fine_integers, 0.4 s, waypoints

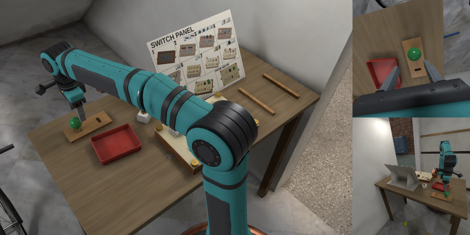R 707 10 952, -1 -1 -100, 98 -22 -1, 64. Base. Camera -13 387 1710, 42 -55 -72, -78 -62 2
70717,1022,95240,24533,19590,-182,6407,0,0,0

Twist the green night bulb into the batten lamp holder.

72396,2219,93126,24440,19675,-27,6407,12,-56,9
